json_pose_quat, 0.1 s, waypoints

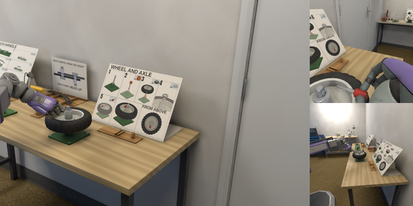R 604 -315 938, 42 -44 -80, -68 -74 5, 0, tips 18 36 105, 19 58 103, 7 32 70, -8 29 64, -17 31 56. Base. Camera -730 -297 1473, 89 -29 -34, -29 -95 4
{"arm": {"position": [0.604, -0.315, 0.938], "rotation": [0.137, 0.886, -0.337, 0.289], "gripper": 0.000, "thumb": [0.018, 0.036, 0.105], "index": [0.019, 0.058, 0.103], "middle": [0.007, 0.032, 0.070], "ring": [-0.008, 0.029, 0.064], "little": [-0.017, 0.031, 0.056]}, "base": [0.000, 0.000, 0.000]}

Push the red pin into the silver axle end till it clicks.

{"arm": {"position": [0.623, -0.302, 0.926], "rotation": [0.136, 0.864, -0.357, 0.326], "thumb": [0.021, 0.058, 0.086], "index": [0.024, 0.038, 0.088], "middle": [0.007, 0.032, 0.071], "ring": [-0.008, 0.029, 0.063], "little": [-0.017, 0.031, 0.058]}}
